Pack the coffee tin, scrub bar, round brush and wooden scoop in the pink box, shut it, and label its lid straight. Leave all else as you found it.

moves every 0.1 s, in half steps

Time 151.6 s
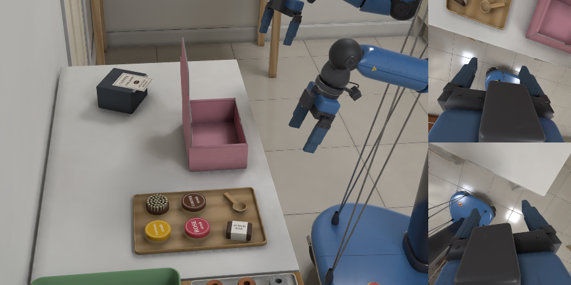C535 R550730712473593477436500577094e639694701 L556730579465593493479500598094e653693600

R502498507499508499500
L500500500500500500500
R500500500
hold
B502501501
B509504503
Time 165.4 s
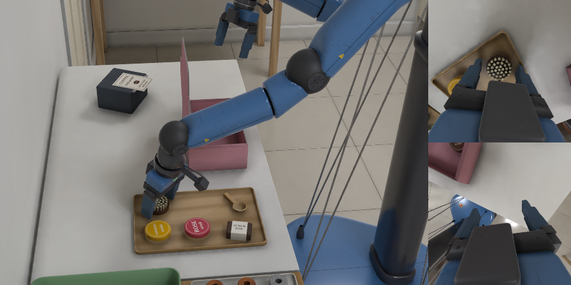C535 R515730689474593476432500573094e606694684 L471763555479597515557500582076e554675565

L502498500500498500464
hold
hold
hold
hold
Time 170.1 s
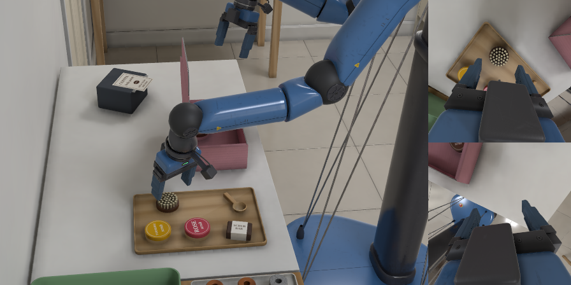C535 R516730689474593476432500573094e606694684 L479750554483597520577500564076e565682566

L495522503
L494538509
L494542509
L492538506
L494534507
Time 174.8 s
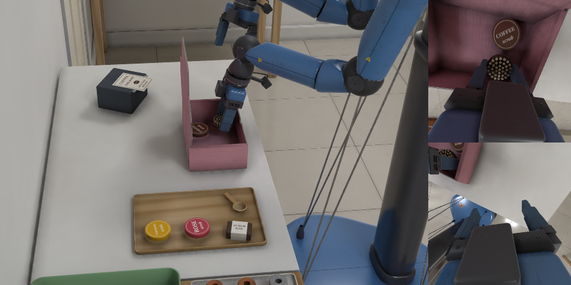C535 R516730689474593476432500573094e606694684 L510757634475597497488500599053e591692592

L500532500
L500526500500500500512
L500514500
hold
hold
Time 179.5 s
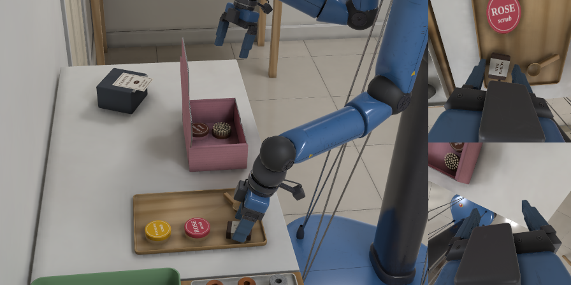C535 R516730689474593476432500573094e606694684 L519761533470595503511500599056e603695575

hold
hold
hold
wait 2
L500464500
L499428506
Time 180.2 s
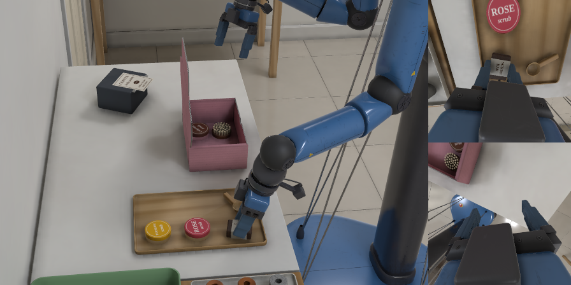C535 R515730689474593476432500573094e606694684 L519758533469595503511500599039e603695575

L493418529500498500500
L484430558500496500500
L473454588500492500500
L466474609500490500500
L464484617502490500500
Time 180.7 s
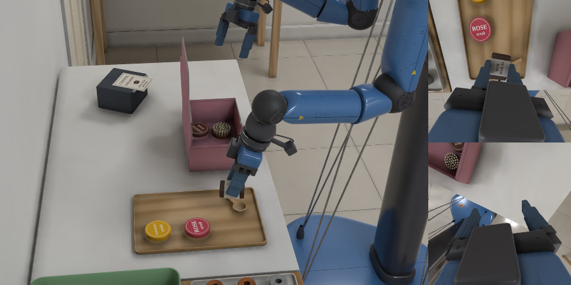C535 R516730689474593476432500573094e606694684 L514743551470595501505501600039e606695578

L464488617502490500500
L466488617502490500500
L470490618502490500500
L475492622502490500500
L479494622502490500500
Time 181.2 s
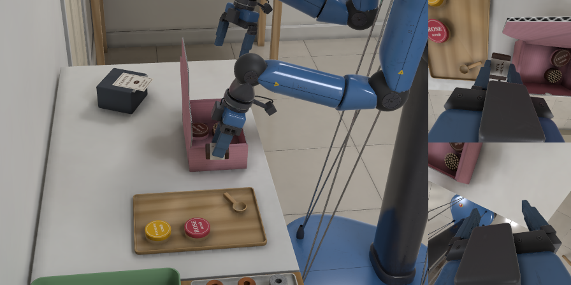C535 R516730689474593476432500573094e606694684 L506740584469595498495501600039e603695580

L485498624502492500500
L487500622500494500500
L491500607500494500500
L492500585502494500500
L495500548
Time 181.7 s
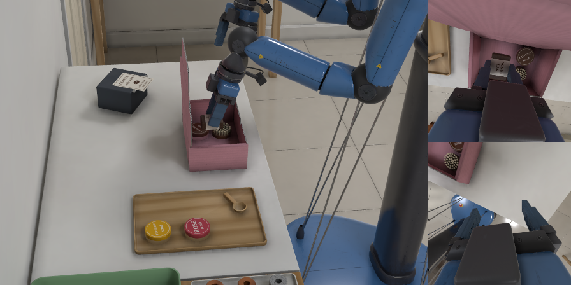C535 R515730689474593476432500573094e606694684 L503739612469595496489501599039e594693586

hold
hold
hold
hold
hold
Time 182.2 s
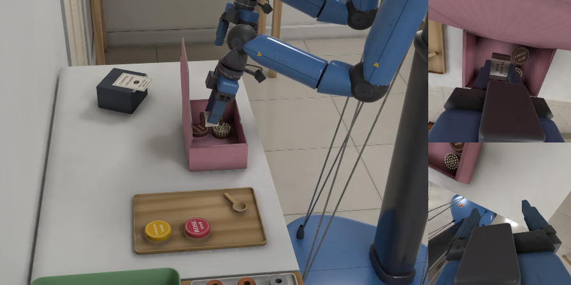C535 R516730689474593476432500573094e606694684 L502740616469595496488500599039e593693587

L502526500
L502554500
L500566500
L500566500
L500554500
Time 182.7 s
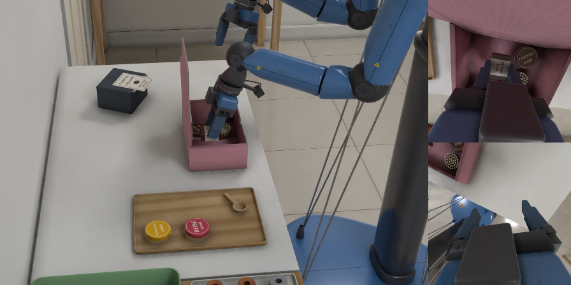C535 R516730689474593476432500573094e606694684 L502753616470595496488500599039e594693586

L500538500
L500530500
L502528500500500500511
L502516500
hold
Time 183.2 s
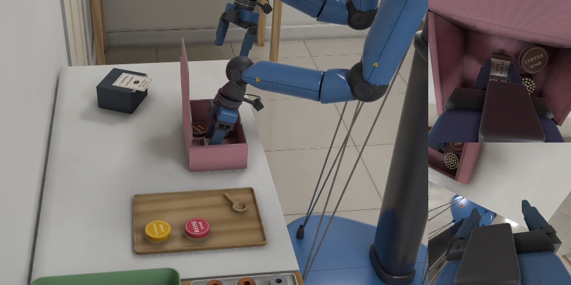C535 R516730689474593476432500573094e606694684 L502762616470595496488500599041e593693587

hold
hold
hold
L500466498
L500430498500500500482
L500412500
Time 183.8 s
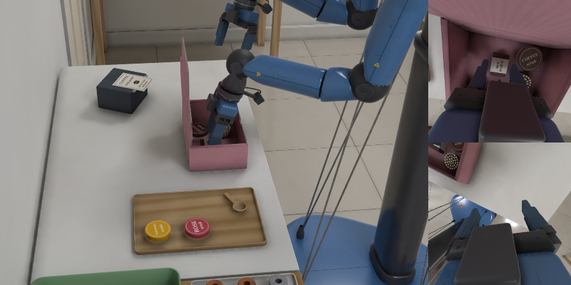C535 R515730689474593476432500573094e606694684 L502754616469595496488500599050e594693586

L500412492500504500500
L503432462499518498500
L504460429499532498500
L507486403499542498500
L509504391499546498500
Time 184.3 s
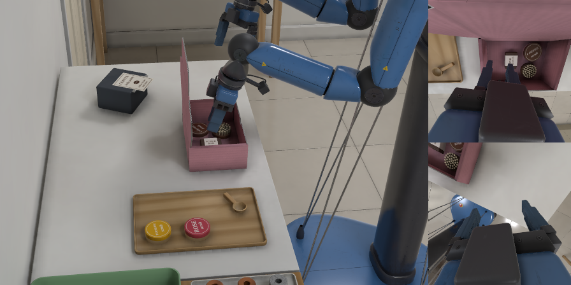C535 R516730689474593475432500573094e606694684 L503739602471596502510501600032e598694582

L514512388499550498500
L518516389497556497500
L527522395497560497500
L534528401497562497500
L539530413497562497500
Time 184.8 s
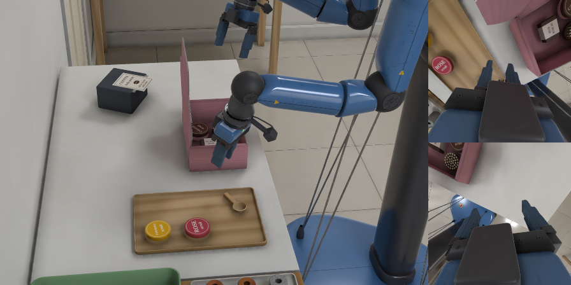C535 R516730689474593475432500573094e606694684 L510744572478596515559501581032e601695578

L538530427497556497500
L532524444497544497500
L521518462499532498500
L511508480499516498500
hold
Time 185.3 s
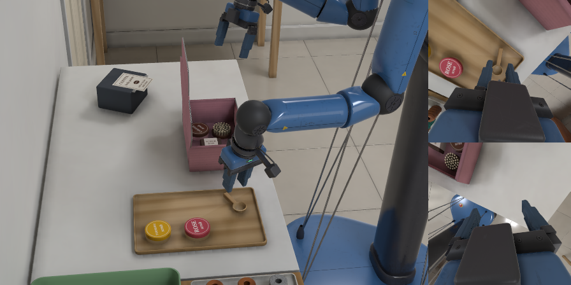C535 R516730689474593476432500573094e606694684 L517750559486597521584500554032e599694575

L500500500
hold
L500502502
L497520503
L497540505
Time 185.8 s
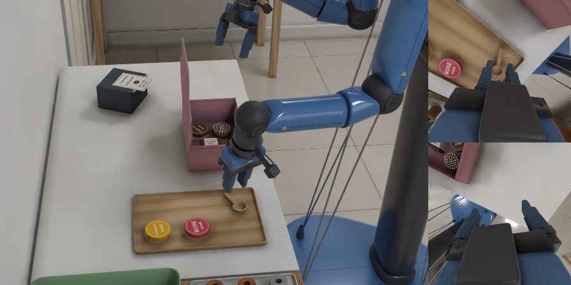C535 R516730689474593476432500573094e606694684 L517751559487597521584500554032e599694575

L494544507
L494538507
L496534507
L496532507
L497518503
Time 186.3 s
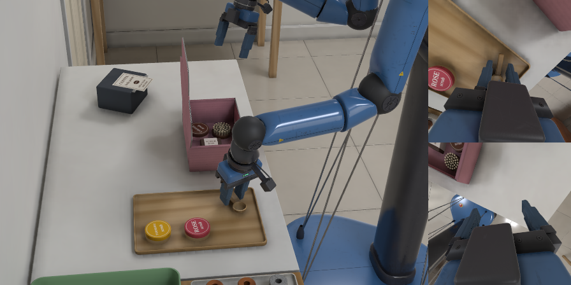C535 R515730689474593476432500573094e606694684 L515762561487597521584500554032e597694575

L500504502
L500500500
L500500500500500500468
hold
hold
hold
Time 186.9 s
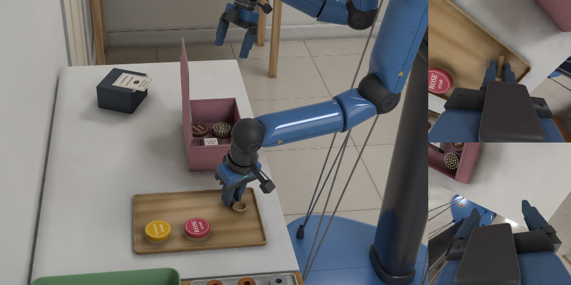C535 R516730689474593476432500573094e606694684 L515763561487597521584500554019e597694575

hold
hold
hold
hold
L500468500
L500436502500498500500
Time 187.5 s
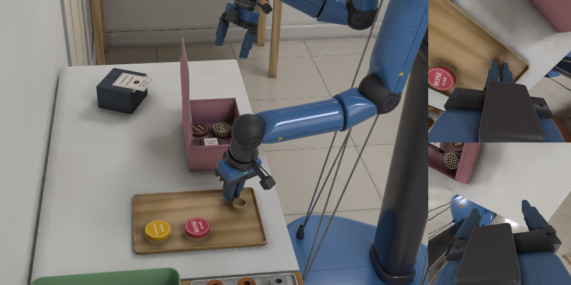C535 R515730689474593476432500573094e606694684 L515761561487597521584500555011e598694575

L495426511500488500500
L491430522500476500500
L481444537500460500500
L474460547502448500500
L471472555502440500500
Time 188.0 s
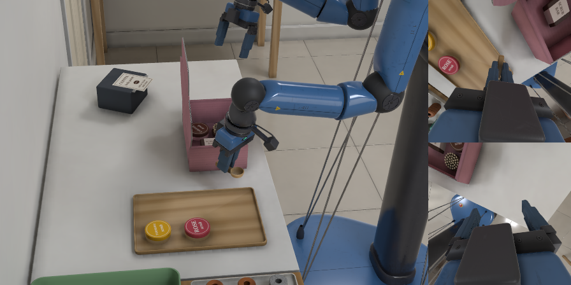C535 R516730689474593476432500573094e606694684 L511744568481597515565500576011e600694577

L471478563500436500500
L474484574500436500500
L476490585502436500500
L480498594502442500500
L483502597502450500500
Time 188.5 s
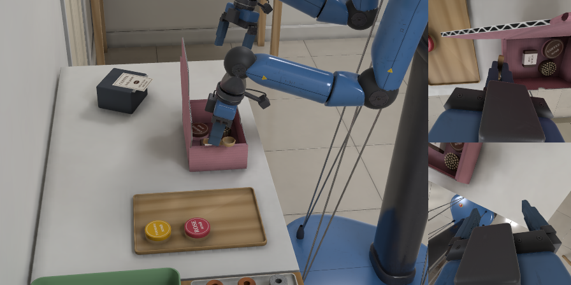C535 R516730689474593476432500573094e606694684 L504741593475597501507501600011e597694581

L489506582502460500500
L494504560502470500500
L498502533502484500500
L500500510
L500500500500500500500
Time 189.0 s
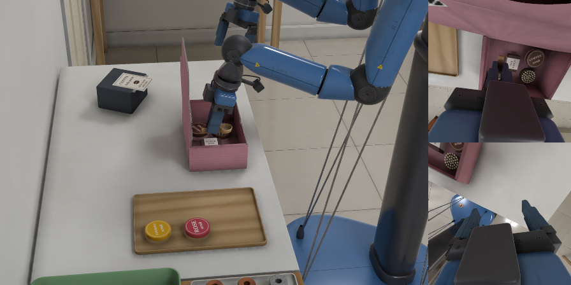C535 R516730689474593476432500573094e606694684 L502742604475597497488500599011e593693584

hold
L500504500
L500526500
L500552500
L500566500
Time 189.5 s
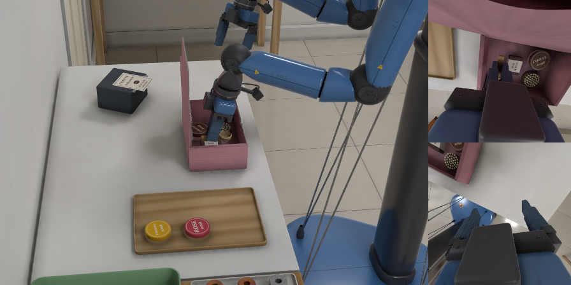C535 R516730689474593476432500573094e606694684 L502748604476597497488500599011e594693584

L500566498
L500552498
L500538500
L500532500
L500528500500500500510
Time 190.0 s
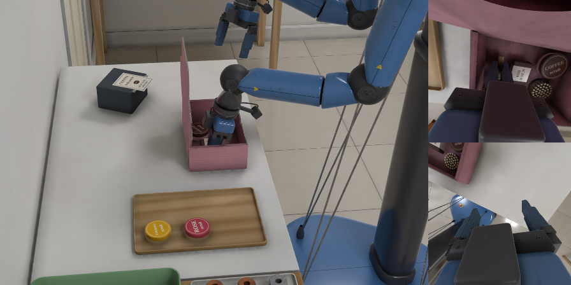C535 R516730689474593476432500573094e606694684 L502761604475597497488500599011e593693584

L500516500
hold
hold
hold
hold
R489494493498494501460 L500464500
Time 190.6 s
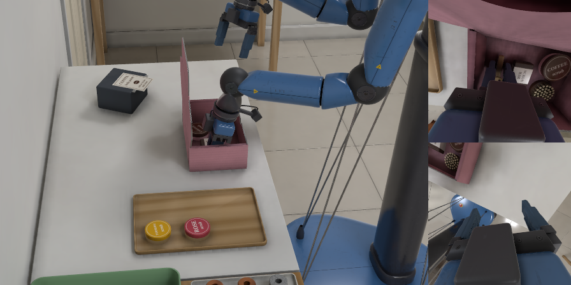C535 R516730689474593476432500573094e606694684 L502764604475597497488500599021e593693584

R479490485495486503460 L500426500
R476488482495482505460 L500408500
R474488479494482507460 L500406498500502500500
R465484475492478508460 L499410485503516505500
R458480469490472508471 L498420473504532511507
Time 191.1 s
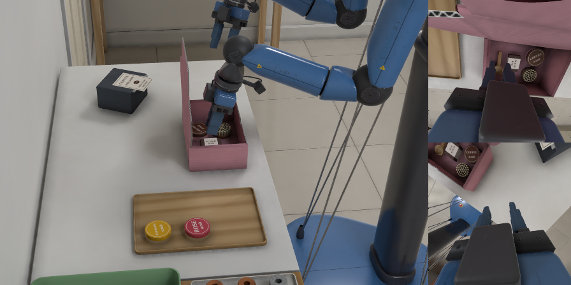C535 R507726683474590464419500558035e598695686 L502738602472596501497499600021e595694583

R457478465490468508500 L499434459505548515500
R455478465489468510500 L500444449506560518500
R453478464489468510500 L501448445508564520500
R453476464489468510500 L500450447509564523500
R453476466489468510500 L500452449507566522500
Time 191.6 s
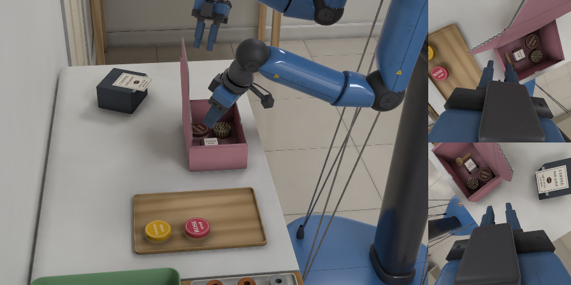C535 R494720673480584449405496531028e583694689 L502723588462589527552496585028e601695579

R454478467489468510500 L497452450507566522500
R458480469489470510500 L491456453508566520500
R460480470490472508500 L481464459506566520500
R467482476492476506500 L466476469506562520500
R474486481494482507500 L455488481506556518500
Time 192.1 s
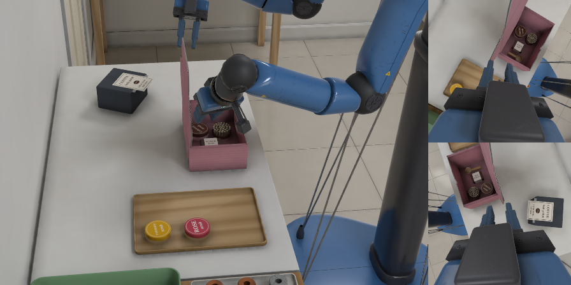C535 R483714666489578438401490505028e567690691 L496713577471579554591506541028e588692572

R479490485495486505500 L459494490505544515500
R483490486495488503500 L468496495504532511500
R491492494497492503500 L484498498503516507500
L496498499500504502500
R502498500 L502500500
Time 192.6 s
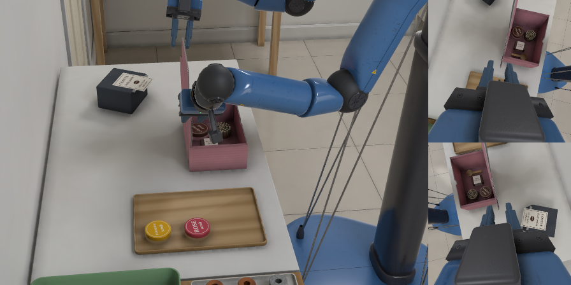C535 R480713663492576435401488498028e562688691 L491713576477576561597512522028e577688567

hold
R500502498500500498500 L501502502500500498500
R500514490501496494500 L500514510501504494500
R503524480502492490500 L496524518502508492500
R504528476500492490500 L495528521500508490500
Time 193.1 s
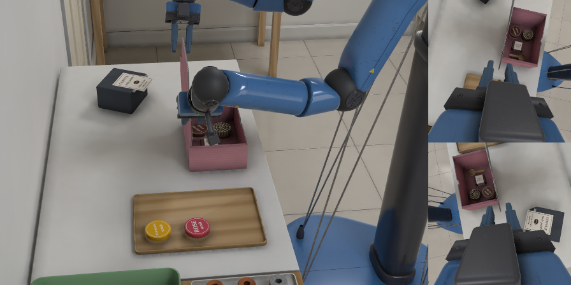C535 R481716660498576435400493494028e560687690 L490717579483576562598508518028e575687567

R504528476500492490500 L497528522500508490500
R504526476502492490500 L499526522500508490500
R503522480502492492500 L499522522502508490500
R503514488501496494500 L499514512
L501504504
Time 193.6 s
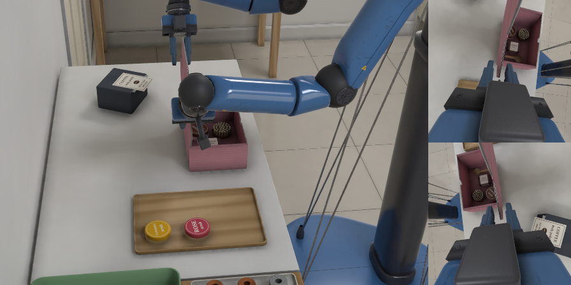C535 R481722655508577436401500488028e556686689 L490722583492576564599500512028e571686568

R500500500500500500500
R502498500500500500472 L502498500500500500472
hold
hold
hold
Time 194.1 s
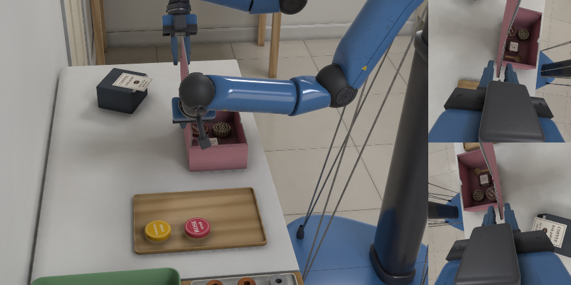C535 R481722655508577436401500488015e556686689 L490722583492576564599500512019e571686568

hold
R500500500
hold
hold
R504500501500508500500 L504500501500492500500
R508500500500518500500 L506500501500482500500
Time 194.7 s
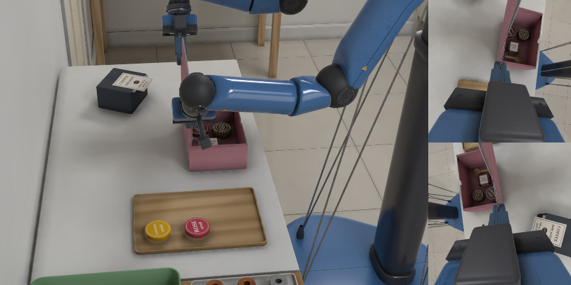C535 R481722655506577436400500491002e557686689 L490722583491576564599500515002e572686568

R512500501500526500500 L510500502500474500500
R513500499500530500500 L514500503500468500500
R515500499500536500500 L515500506500462500500
R517500498500542500500 L515500508498458500500
R518500494500548500500 L516500510498452500500
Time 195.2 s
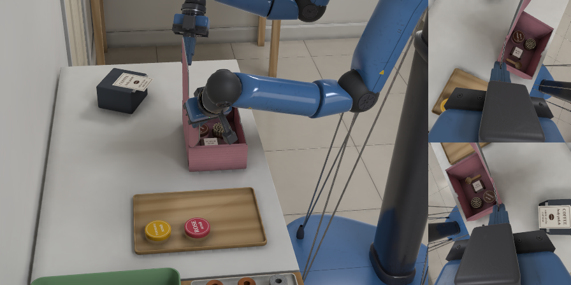C535 R485722655486577437402500522002e572692688 L493722585471576558589500545002e586692573

R518500492500552500500 L518500510498448500500
R519500490500554500500 L516500512498448500500
R519502490500554500500 L513502515498448500500
R517502488500552500500 L513502515500448498500
R516502485500552498500 L512502517500448498500
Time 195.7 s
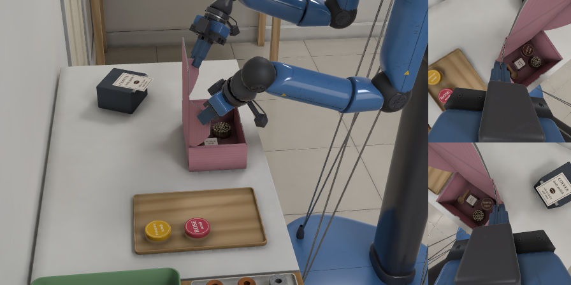C535 R490722653456576452426499567002e593695686 L497722588447576537557500582002e606695579

R512502484500552498500 L508500518499448498500
R510502484500552498500 L508502518499448498500
R510502482500552498500 L506502520500448498500
R509502481500552500500 L504502519500448500500
R512506484499548506500 L506504520501450506500
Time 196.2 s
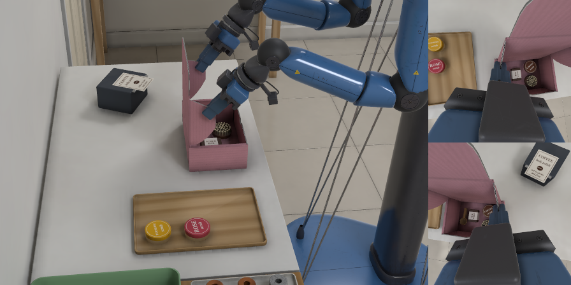C535 R493722649440576477464500593002e601695688 L499722593436576509514500599002e614695579

R516508485497544514500 L512508519501456515500
R523514491494534523500 L519512515501468523500
R528518496493520531500 L526518510499478531500
R529522501494510535500 L529522507498490536500
R528524505495504538500 L528524503496496536500
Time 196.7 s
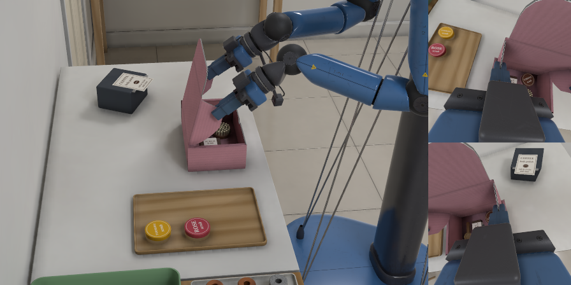C535 R499726646418557495495502600002e611693697 L505726597419557486481498598002e625693572

R527526506496500536500 L526526502496498536500
R523528506496500536500 L525528500496500536500
R519526505496500534500 L521526499494502535500
R518526504498498533500 L517526498495502532500
R513522505500496527500 L515522499494502525500
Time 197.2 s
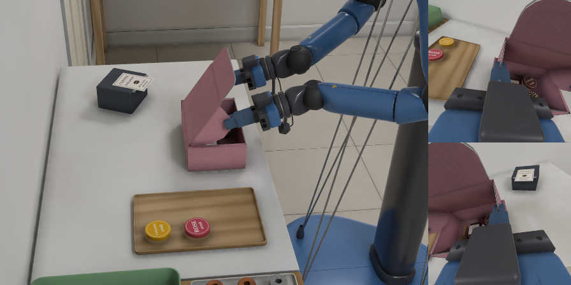C535 R505733647404526492492503600002e615691705 L511733597404526485484497599002e631691566

R509518504501496523500 L511518498495502521500
R505514503500498518500 L507516497496502518500
R504512501501500515500 L504512499497502514500
R502506500500500508500
L500502500500500502500
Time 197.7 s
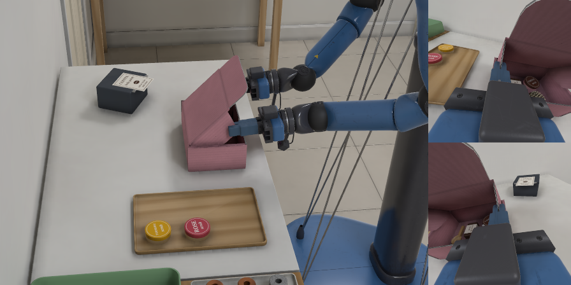C535 R507737647401511490490501599002e613692704 L513737597401511487487499599002e629692566

hold
hold
L500498500500500500518
hold
hold
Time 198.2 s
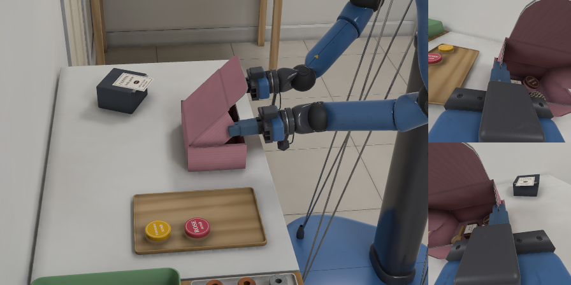C535 R507737647401510489490501599002e613692704 L513737597401510487487499599002e629692566

hold
hold
hold
L506500499
L534496504
